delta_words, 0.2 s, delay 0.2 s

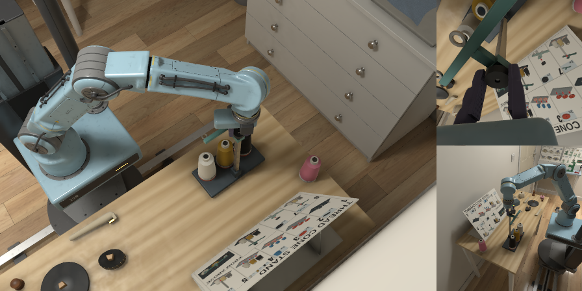R 60 948 540, 0 100 0, 100 0 6, 28. Base. Camera 1228, -1 88 47, 100 1 0

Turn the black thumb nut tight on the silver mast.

R right 1 near 6 cw 15 close 28 B500500500
